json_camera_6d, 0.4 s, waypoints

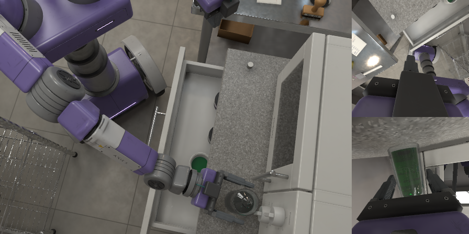R 168 215 797, 93 36 8, 33 -91 24, 82. L 91 -231 754, 0 26 97, -83 54 -14, 0. Camera 1040, 0 -26 -97
{"right": {"position": [0.168, 0.215, 0.797], "rotation": [-0.164, 0.196, 0.967, 0.332, -0.912, 0.242], "gripper": 0.082}, "left": {"position": [0.091, -0.231, 0.754], "rotation": [0.556, 0.803, -0.213, -0.831, 0.537, -0.142], "gripper": 0.000}}

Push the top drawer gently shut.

{"right": {"position": [0.122, 0.196, 0.794], "rotation": [-0.163, 0.197, 0.967, 0.332, -0.912, 0.242], "gripper": 0.076}, "left": {"position": [0.091, -0.231, 0.753], "rotation": [0.556, 0.803, -0.215, -0.831, 0.537, -0.142], "gripper": 0.000}}
